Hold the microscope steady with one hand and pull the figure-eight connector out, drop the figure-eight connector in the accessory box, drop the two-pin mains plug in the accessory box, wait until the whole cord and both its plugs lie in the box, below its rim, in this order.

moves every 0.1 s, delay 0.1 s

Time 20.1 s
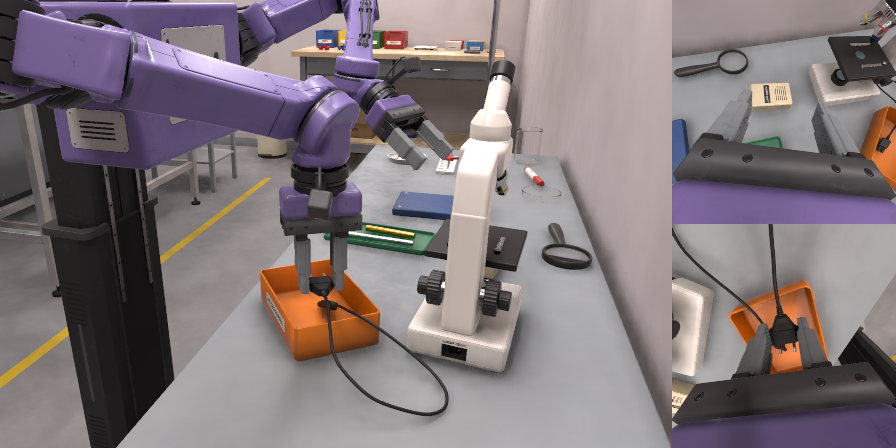C522 R492588415500600499402500478033e421508377 L541564484560558445432500426075e507493589

R485527537501487500500
R491537521
R496539510
R498532504
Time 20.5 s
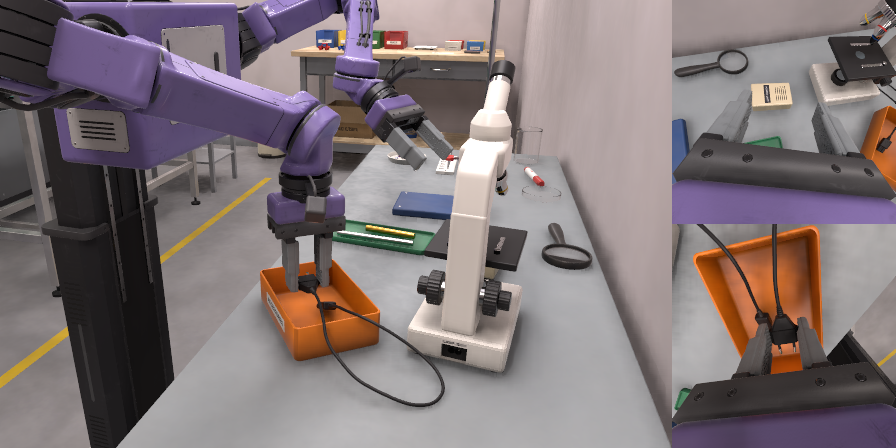C522 R488596426500600499406500465034e426509378 L541564484560558445432500426075e507493589

R499523501
hold
R500506500
hold
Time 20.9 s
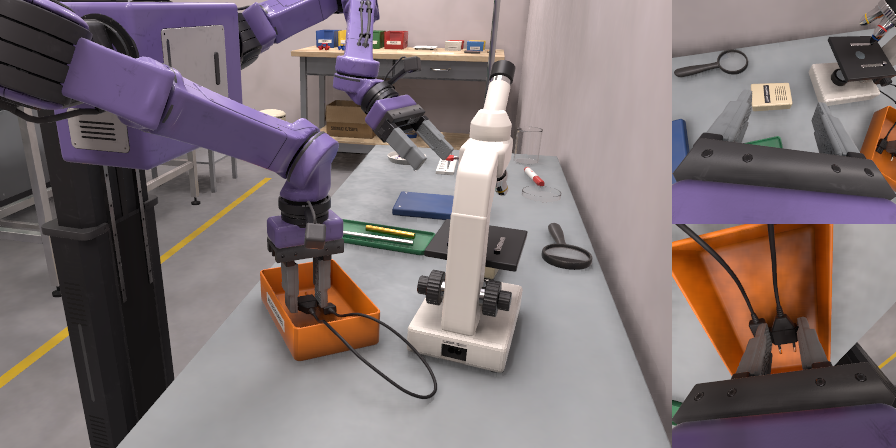C522 R487603427500600500406500465034e429511379 L541564484560558445432500426075e507493589

hold
hold
hold
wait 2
R500500500500500500515
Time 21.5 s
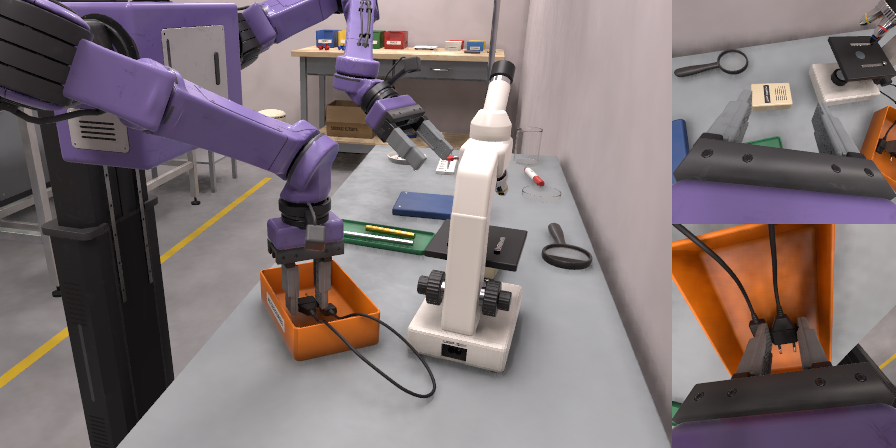C522 R488603427500600500406500465034e429511379 L541564484560558445432500426075e507493589

R500500500500500500510
hold
hold
hold
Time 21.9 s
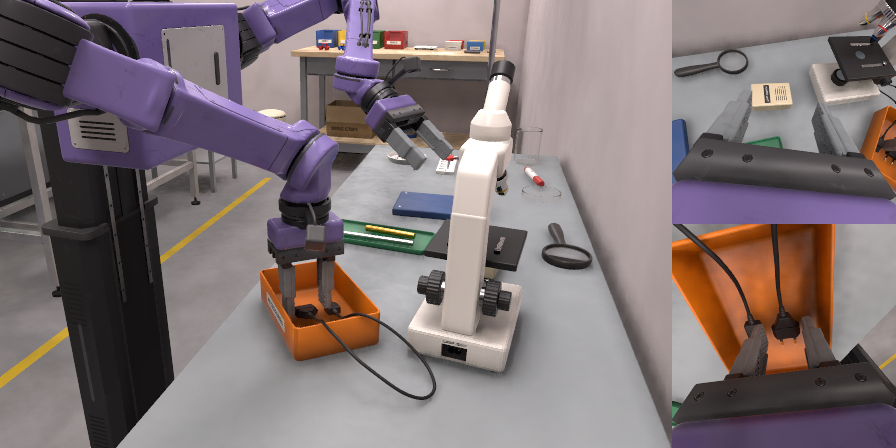C522 R488603427500600500406500465044e429511379 L541564484560558445432500426075e507493589

R500495500
R500488500e496499499
R500474500e491494498
R500459500e486488497
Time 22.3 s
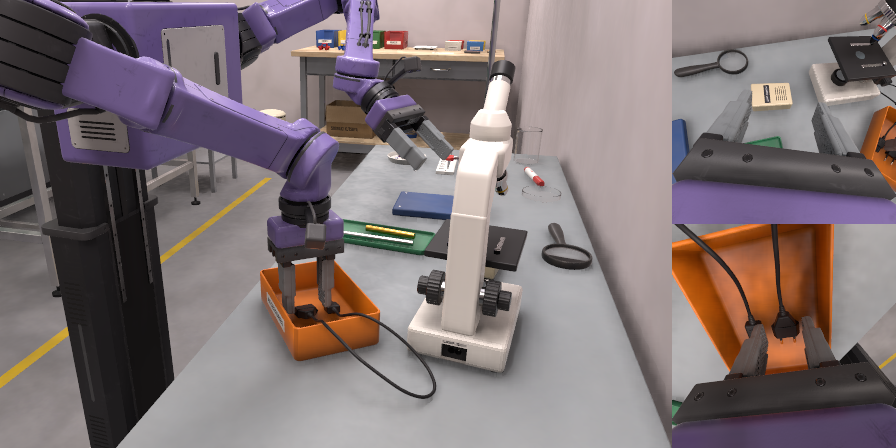C522 R488602427500600500406500465044e429511379 L541564484560558445432500426075e507493589

R502451493500497500500e484486498
R506450482500493501497e481487497
R513461466500488501500e481494496
R520477452500483501500e485501496
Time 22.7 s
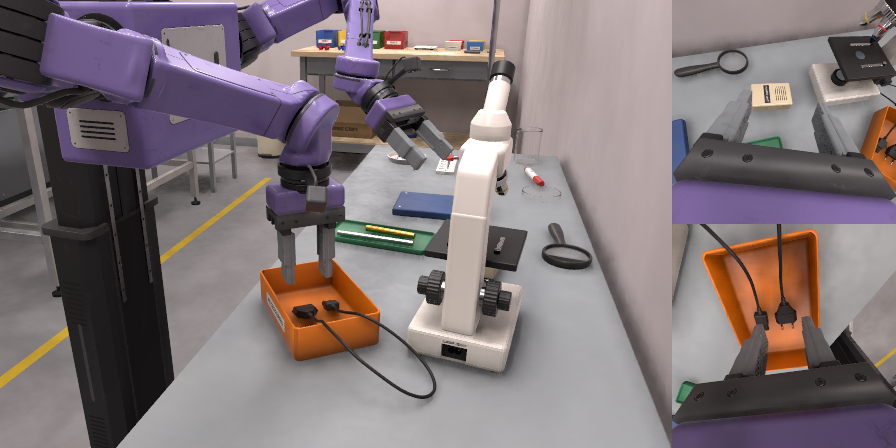C522 R488591426501600500407500464044e424507378 L541564484560558445432500426075e507493589

R524491442500479501500e489507496
R526499437500476500500
R529503437500472500500
R533505440500468500500
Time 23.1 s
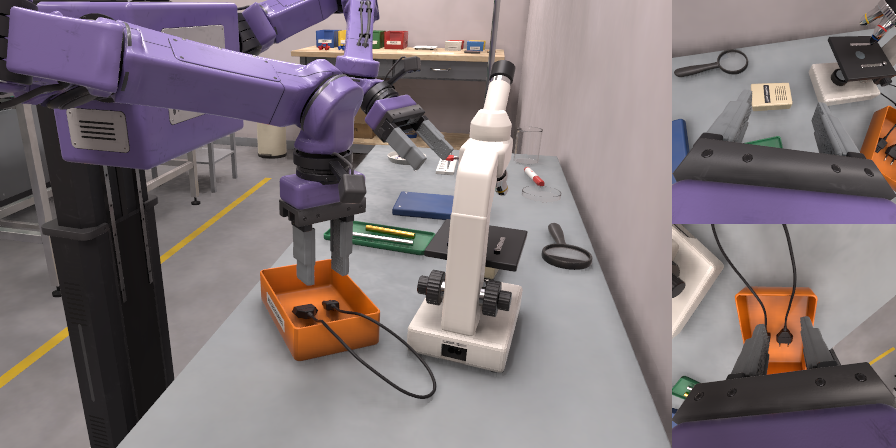C522 R494583409500600500417500445041e420509377 L541564484560558445432500426075e507493589

R537508448499462500500
R541511458499458500500
R543513469499455499500
R543514478500453499500e538514512
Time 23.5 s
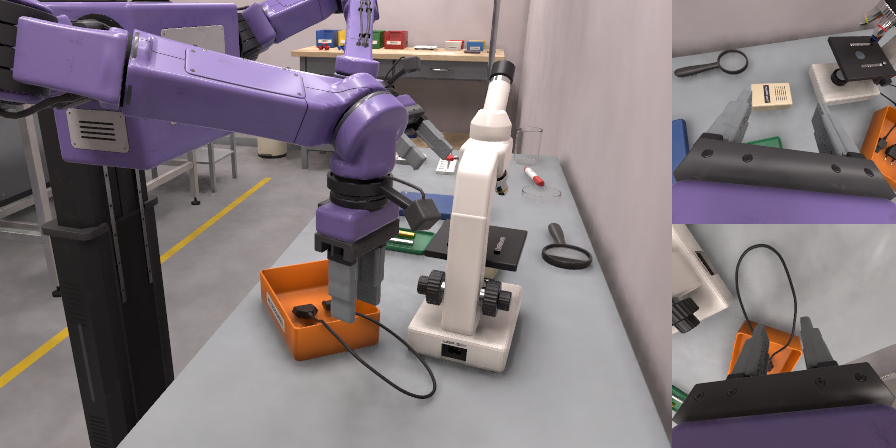C522 R505585391499600501443500418041e425511378 L541564484560558445432500426075e507493589

R542514485500454499500e535517513
R540514488500456499500e535516515
R534512492500463499500e529515514
R526509494499472499500e523511512
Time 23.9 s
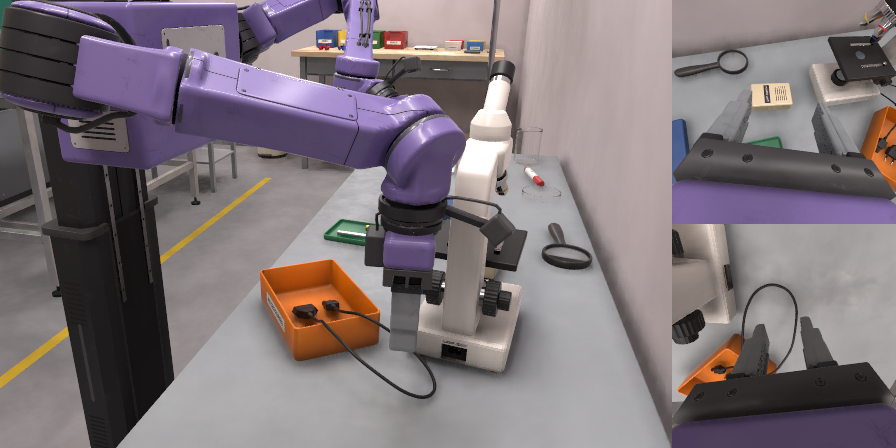C522 R518589384499600500489500401041e437515381 L541564484560558445432500426075e507493589

R516506497499482499500e514506508
Re507503504
hold
hold
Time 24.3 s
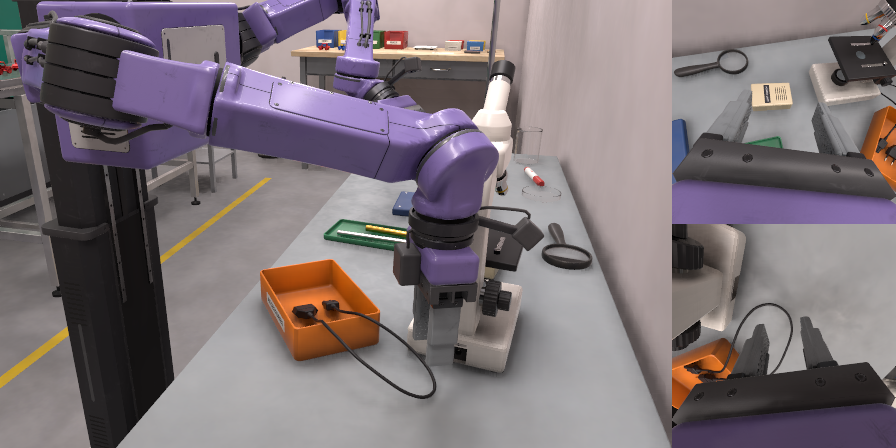C522 R524592383499600500513500401041e443517384 L541564484560558445432500426075e507493589

hold
R501502500
R500509500
R499519500501499500497
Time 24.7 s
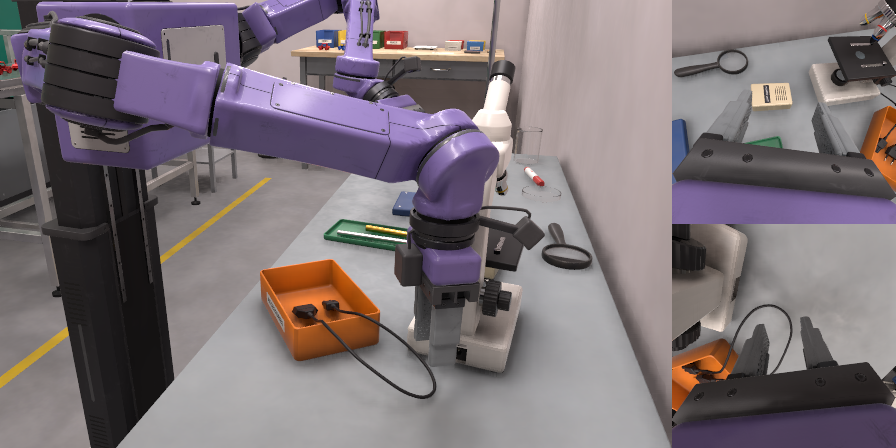C522 R524592383500600499515500401041e443518384 L541564484560558445432500426075e507493589

R498532499501497500497
R498540498
R498538499500497499500
R499529499
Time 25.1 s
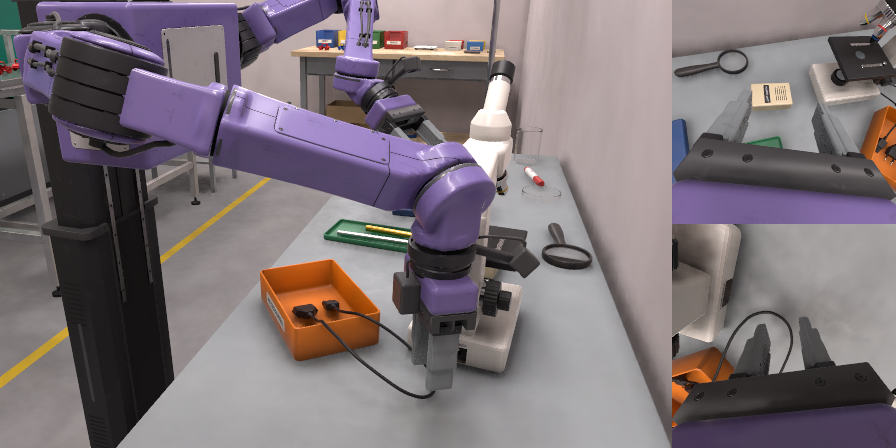C522 R524602382500600500517500401038e444521385 L541564484560558445432500426075e507493589

R499518501
R500511500
hold
R500503500
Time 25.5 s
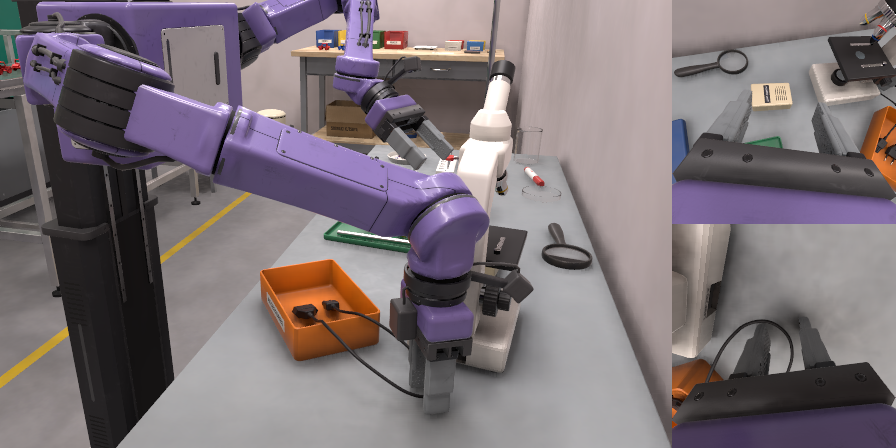C522 R524608382500600500519500402038e445524385 L541564484560558445432500426075e507493589

hold
R500503500500500500463
hold
hold
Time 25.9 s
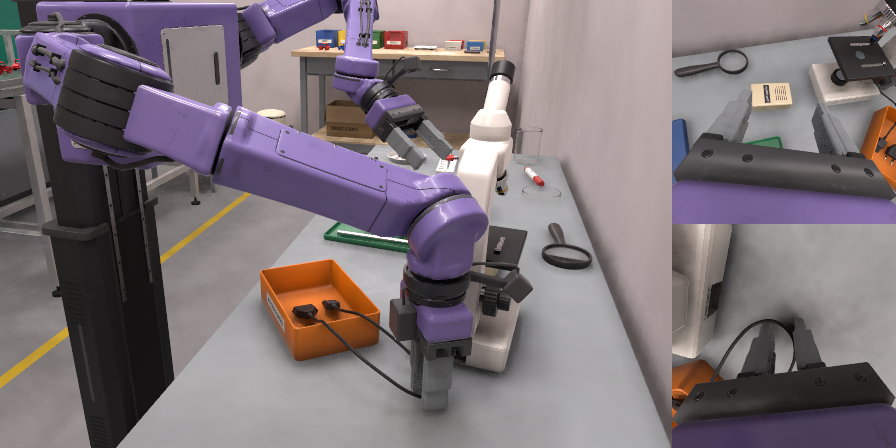C522 R524608382501600500519500402011e445524385 L541564485560558445432500426075e507493589

hold
hold
hold
R500490499500506501500
R499478499500514501500
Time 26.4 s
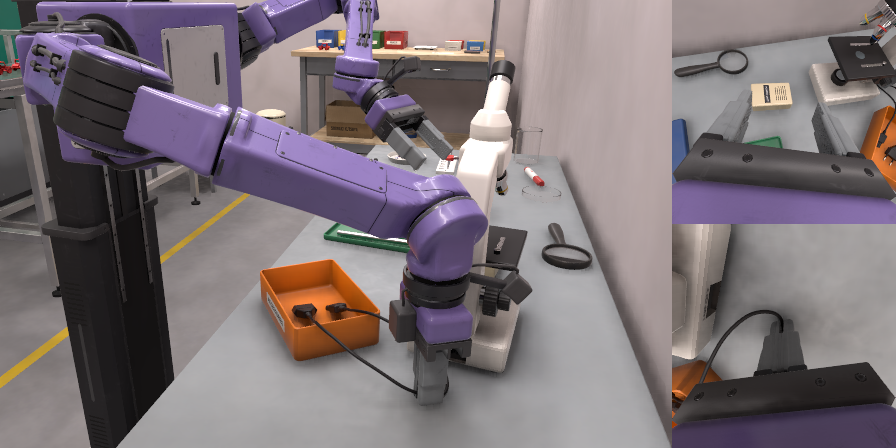C522 R524608382501600500519500402003e445524385 L541564485560558445432500426075e507493589

R496462502500525501500e490482494
R489452506500535501500e485476491
R478455513500542501500e475475487
R466465519500546501500
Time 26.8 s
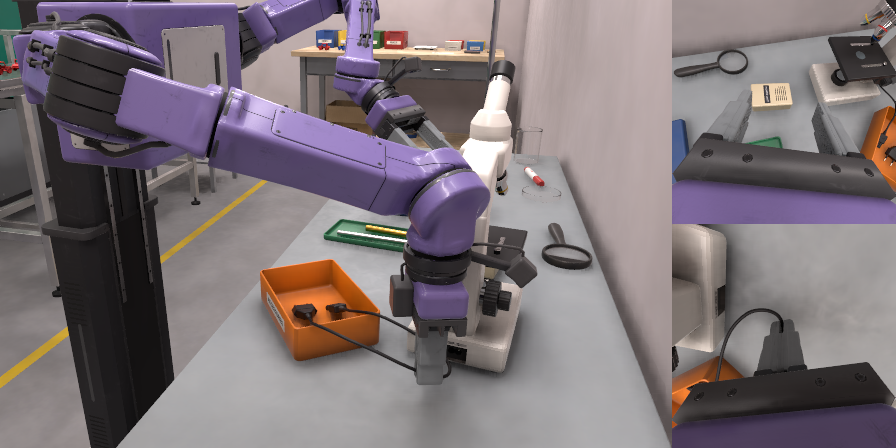C522 R523601382500600500503500400003e443519384 L541564484560558445432500426075e507493589

R455477526500550501500
R446486531500552501500
R441490535501554501500e452490484
R439492537501555501500
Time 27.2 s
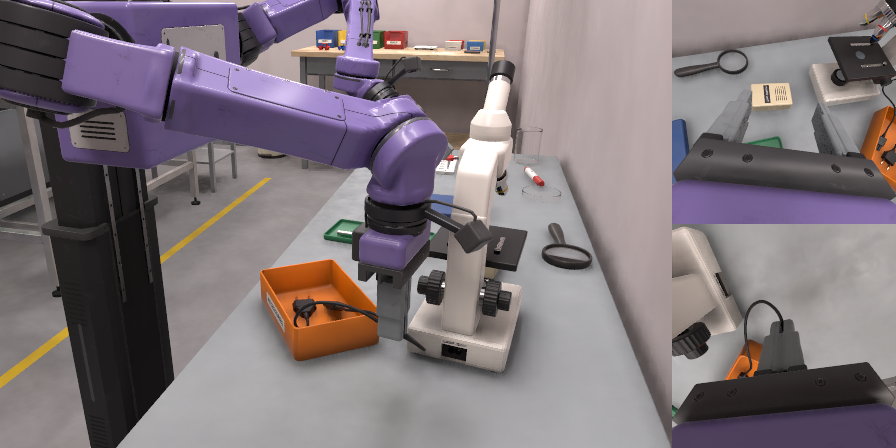C522 R511590390500600500448500414003e431512379 L541564484560558445432500426075e507493589

R441493538501555501500
R445494538501555501500
R454495538501556501500
R465496537500556500500
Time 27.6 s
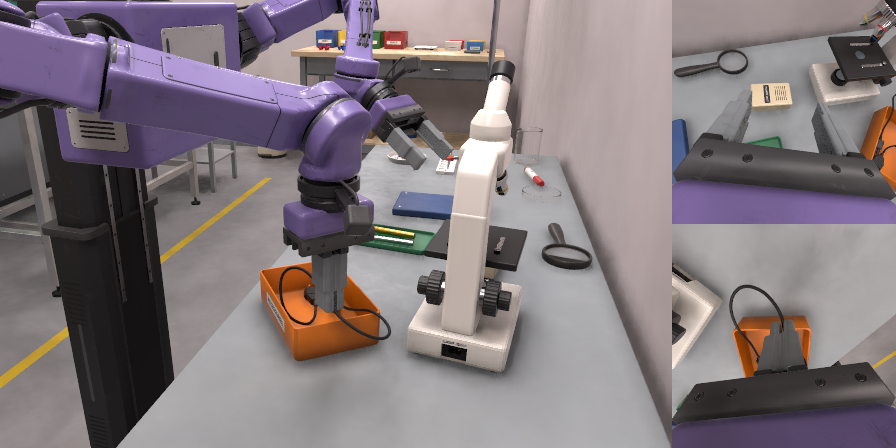C522 R495588400501600500413501451003e417510376 L541564484560558445432500426075e507493589

R476498537500556501500e494496499
R485499536501555501500
R494500536501555500500
R500500535501555500500
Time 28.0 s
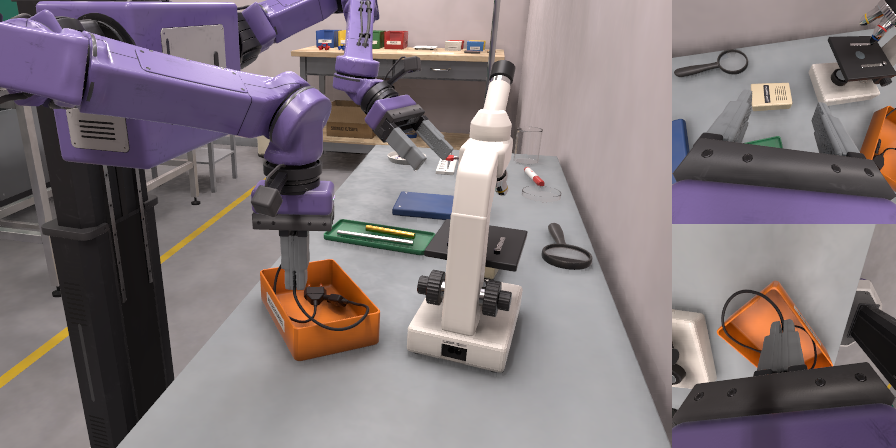C522 R484587413500600500401500517003e413509375 L541564484560558445432500426075e507493589

R504500535500555500500
R507500534500555500500e532480512
R509501535500555500500e535480515
R511501534501555500500e534479517
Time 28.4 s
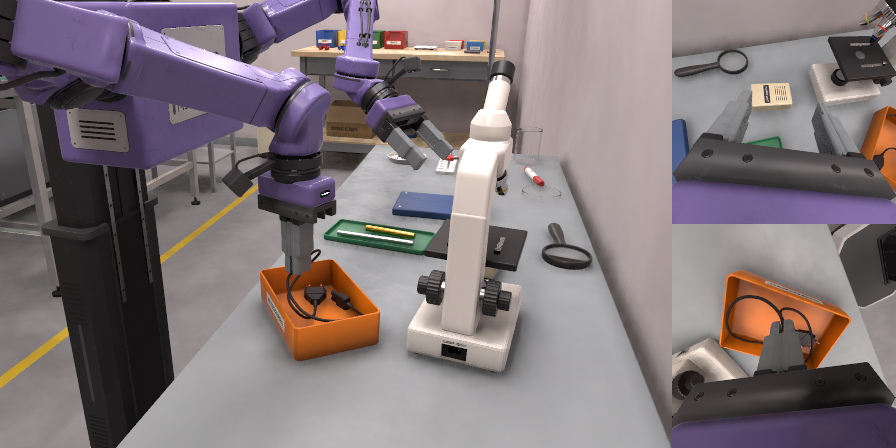C522 R485587424500600500428500569003e421503378 L541564484560558445432500426075e507493589

R511503534501555500500e535480520
R511504532501555499500e534480522
R509510529500555499500e533484522
R508516525500555499500e531488522
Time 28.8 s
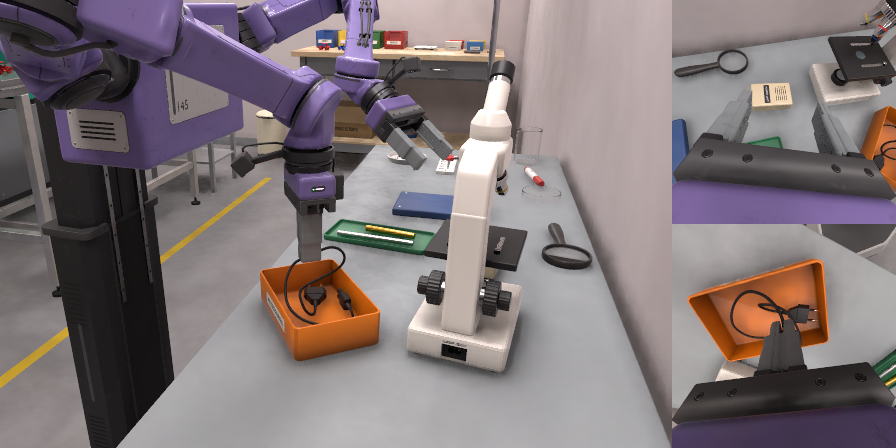C522 R489587435500600500479500598003e433497384 L541564484560558445433500426075e507493589

R505526518501553500500e528495519
R503533511501549500500e525501516
R501537505501544500500e522507512
R500537502500538499500
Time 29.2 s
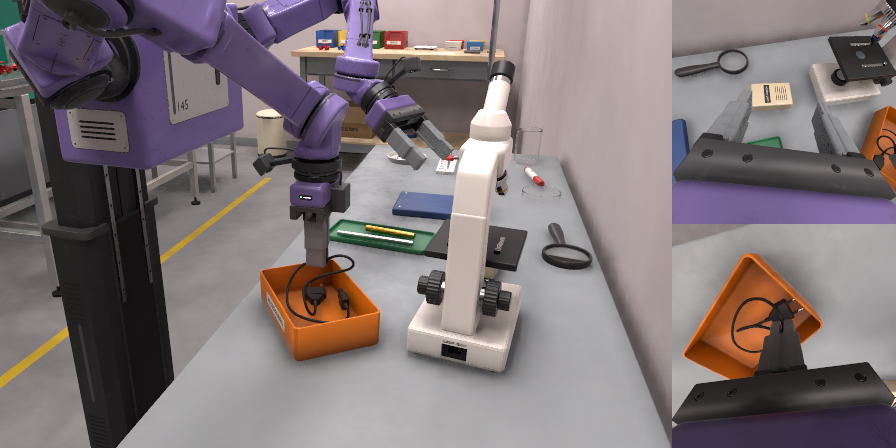C522 R491594441500600499536500593003e443494390 L541564485560558445433500426075e507493589

R500530500500530499500
R499522500500521499500
R500512500500512500500
hold
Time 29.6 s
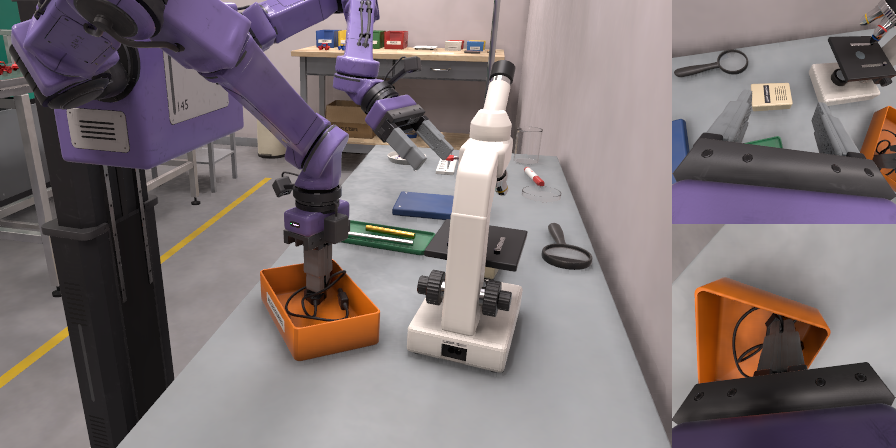C522 R492603442500600499565500576003e448496393 L541564484560558445432500426075e507493589

hold
hold
hold
hold
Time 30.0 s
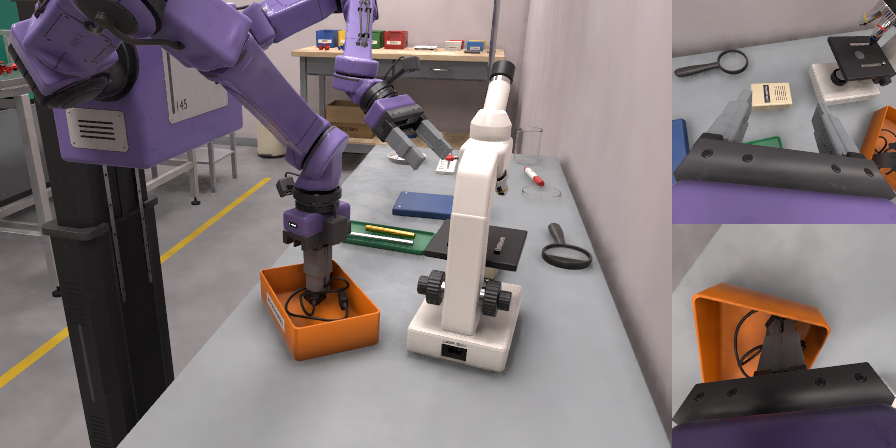C522 R491604442500600499570500571003e449496394 L541564485560557445432500426075e507493589

R500504500
R500501499500501500516
R500500498
R500499497
R500496497
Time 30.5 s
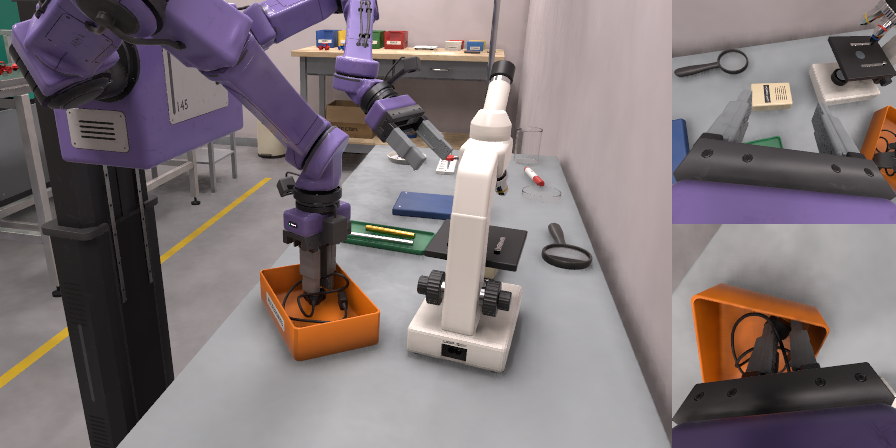C522 R492604442500600499571500571019e448496394 L541564485560558445432500426075e507493589

R500491498
R500483499
R500474499499499500510e488489496
R500466498
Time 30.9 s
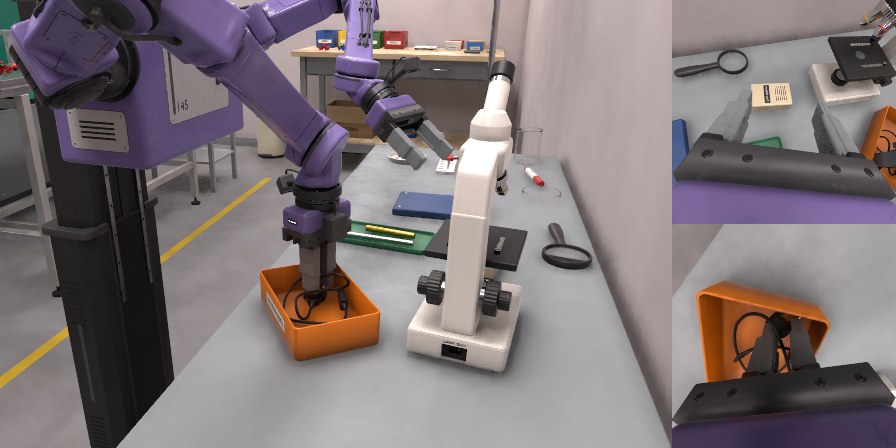C522 R492602441500600499571500571019e447494393 L541564484560558445432500426075e507493589

R500458495500500500524
R500451491500500500500e472481492
R500445488500500500517e467481491
R500444487e467482492
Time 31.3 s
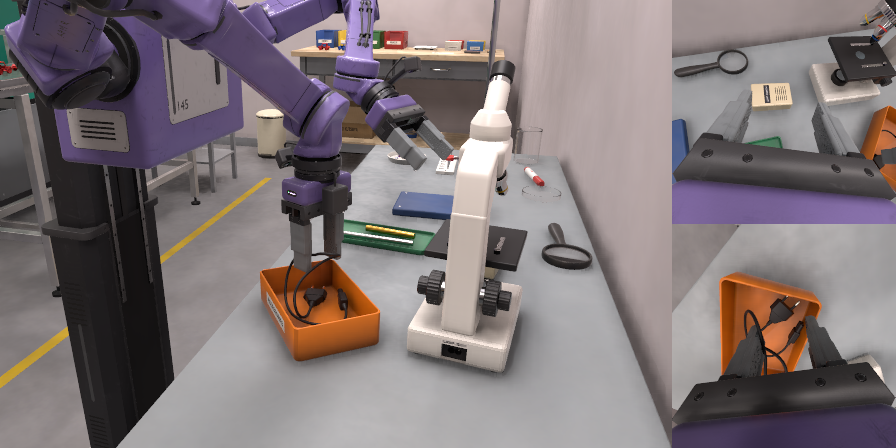C522 R492590439501600499571500571052e441489391 L541564484560558445432500426075e507493589

R500447487500500500506e470485494
R500458490e476488496
R500470493e484492498
R500483496
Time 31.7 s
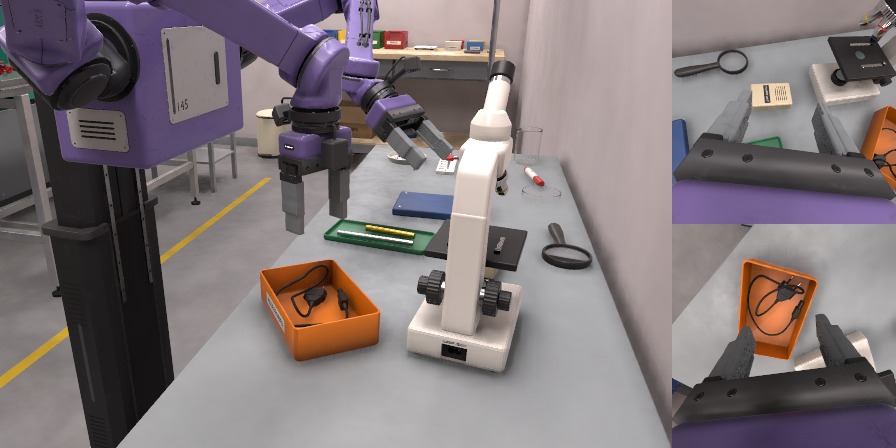C522 R492573436501600499571500571075e430484389 L541564484560558445432500426075e507493589

R500492498
hold
hold
hold
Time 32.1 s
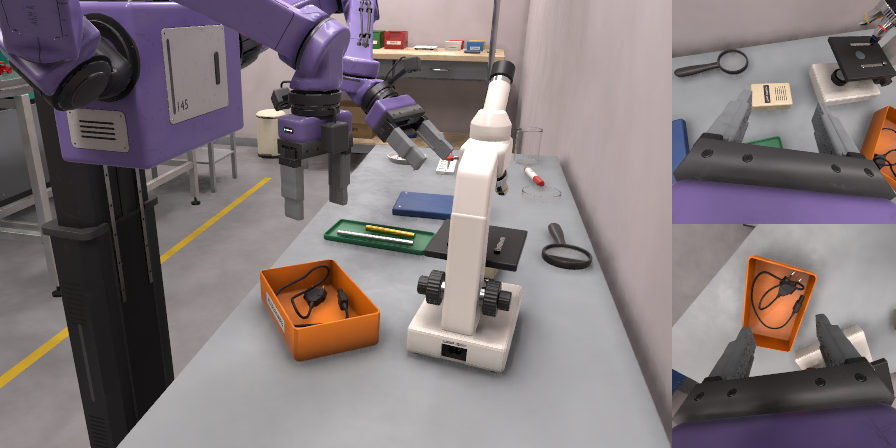C522 R491569435501600499571500571075e428483389 L541564484560558445432500426075e507493589

R500504501499492500493
R500509504499484501479
R500517508500471501500e512513497
R500523511500461501485e515519495
R501527512500454500500e517523495
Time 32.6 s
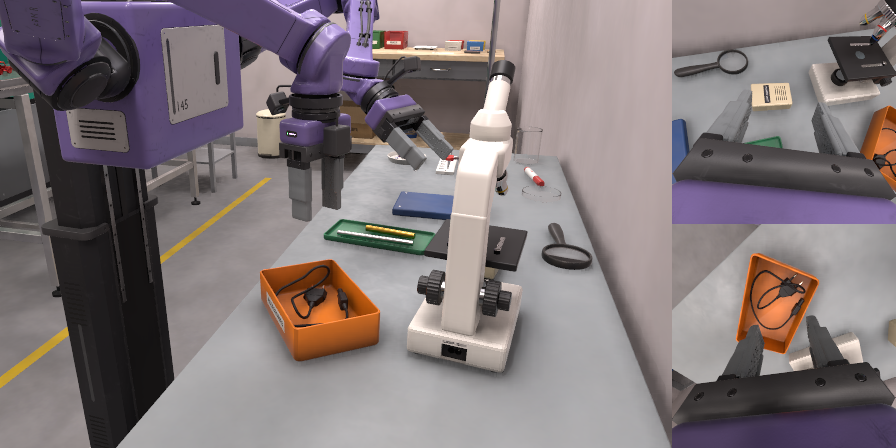C522 R491571436500600499560501580054e430484389 L541564484560558445432500426075e507493589

R501529513500452500485e518523496
R501529514501451500500e519524498
R500530514501452501494e518523498
R500532512501459501500e518522500
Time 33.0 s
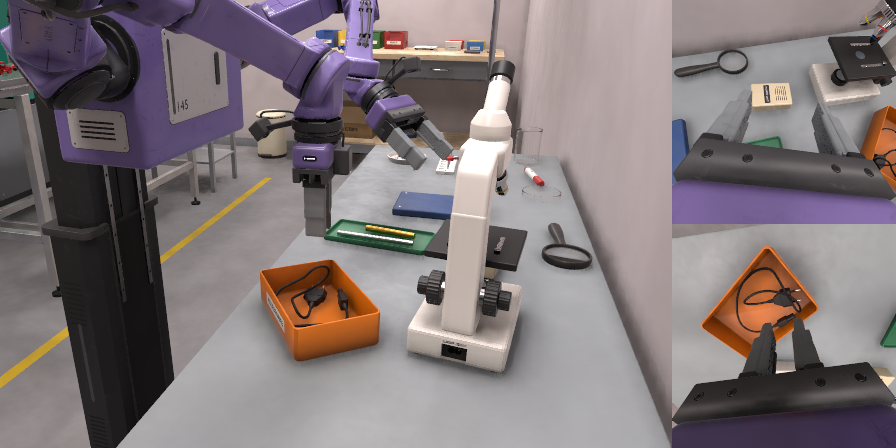C522 R492579439500600499521501598024e436491388 L541564484560558445432500426075e507493589

R500534509500469500500e516522500
R500533505500481500500
R500530503
R500523501
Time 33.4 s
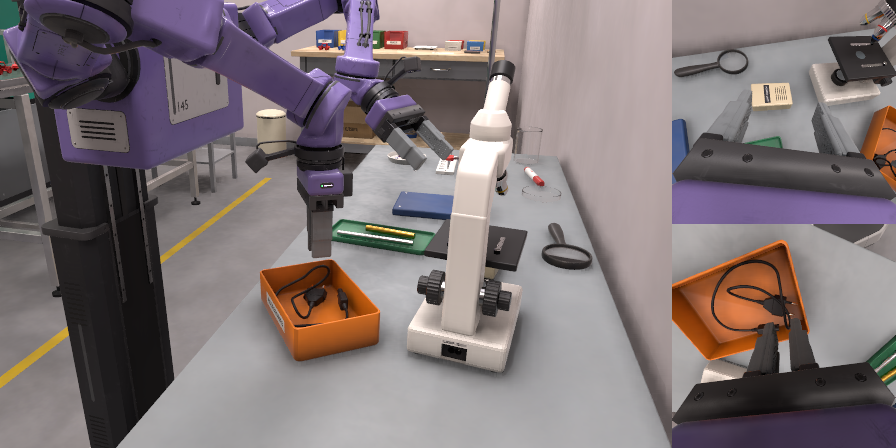C522 R492590443500600499476501597018e441498388 L541564484560558445432500426075e507493589

R500516500500499499482
R500509500500500499500
hold
hold
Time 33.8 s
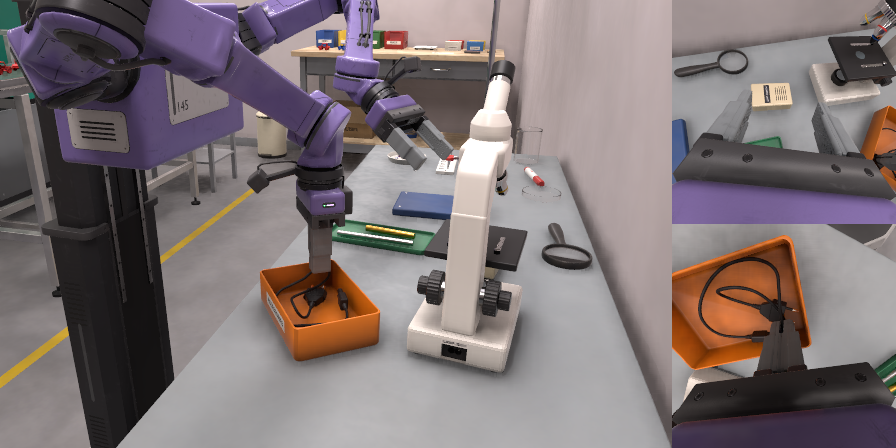C522 R492596443500600499473501596003e444501388 L541564484560558445432500426075e507493589

hold
R499502500
R499505500
R499509500
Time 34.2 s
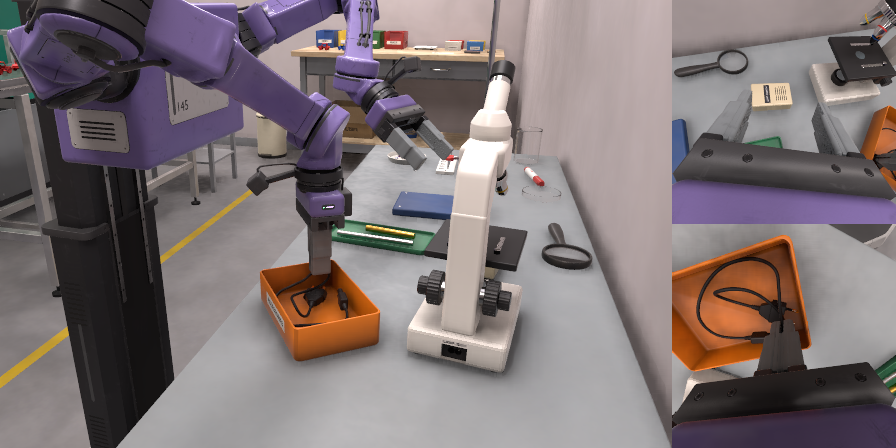C522 R492597443500600499473501596003e444501388 L541564484560558445432500426075e507493589

R500512500
R500514500
R500513500
R500511500
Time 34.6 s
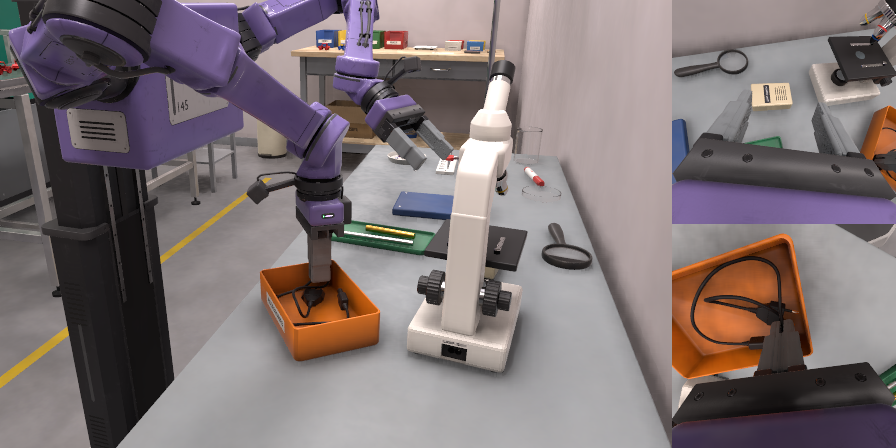C522 R492601443500600499473501596003e445502388 L541564484560558445432500426075e507493589

R500507499
hold
R500503500
hold
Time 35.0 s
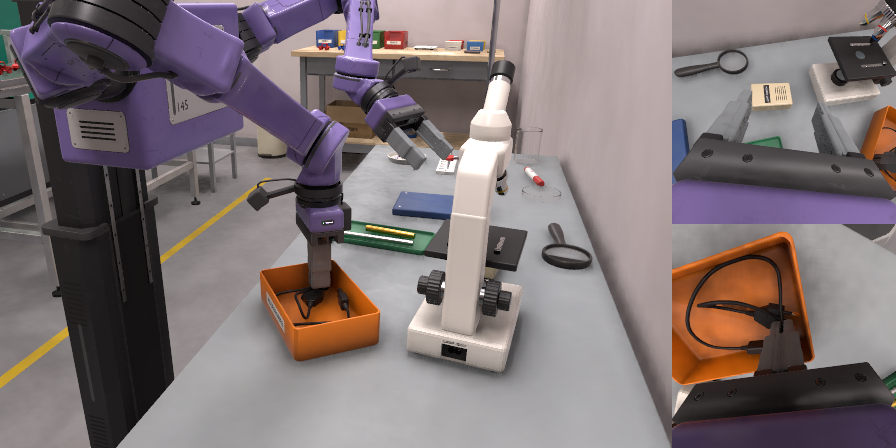C522 R492603443500600499473501596003e446504389 L541564485560558445432500426075e507493589

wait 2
R500501498500500500514
R501500497500500500511e498504497
R501496497
R501490499
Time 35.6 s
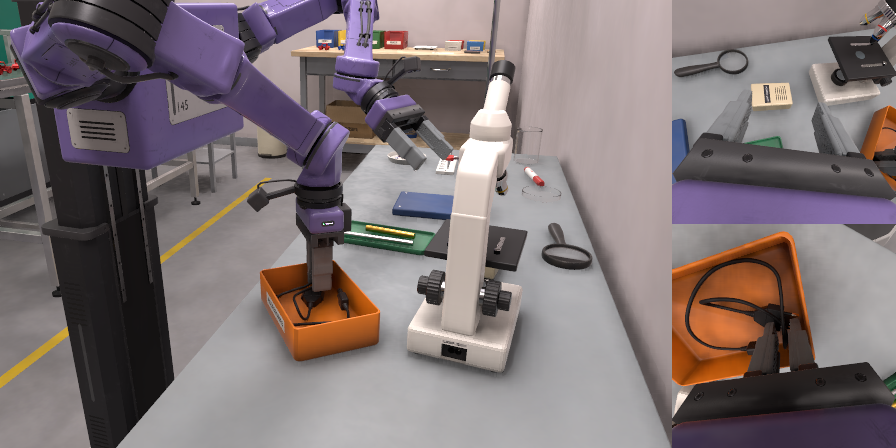C522 R492603443500600499473501596017e446504389 L541564485560558445432500426075e507493589

R500482500
R499474500500500500512
R500466499
R500459496500500500534e483483496
